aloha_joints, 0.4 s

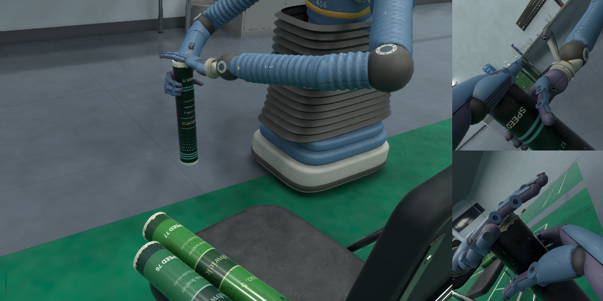R joints 52 46 -56 112 22 2 116, 687 -13 497, -4 100 2, 100 4 0, 64, tips 15 5 146, 22 85 143, 5 84 144, -11 86 138. L joints 98 46 -98 115 60 -8 9, 694 -32 490, 19 -51 -84, -25 80 -54, 32, tips 62 -120 83, 27 -161 111, 4 -172 118, -19 -163 112. Torso joints 52. Camera 1385 1251 1080, -49 -71 -50, -84 53 7
[1.718, 0.795, -1.710, 2.011, 1.039, -0.133, 0.165, 0.27, 0.062, -0.120, 0.083, 0.027, -0.161, 0.111, 0.004, -0.172, 0.118, -0.019, -0.163, 0.112, 0.914, 0.800, -0.986, 1.959, 0.380, 0.041, 2.022, 0.55, 0.015, 0.005, 0.146, 0.022, 0.085, 0.143, 0.005, 0.084, 0.144, -0.011, 0.086, 0.138, 0.052]

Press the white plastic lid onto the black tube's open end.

[1.736, 0.794, -1.737, 2.008, 1.061, -0.116, 0.161, 0.28, 0.062, -0.120, 0.083, 0.027, -0.161, 0.111, 0.004, -0.172, 0.118, -0.018, -0.162, 0.112, 1.115, 0.856, -1.209, 1.909, 0.391, 0.186, 2.097, 0.42, 0.016, 0.034, 0.147, 0.022, 0.060, 0.139, 0.006, 0.074, 0.141, -0.011, 0.081, 0.138, 0.052]
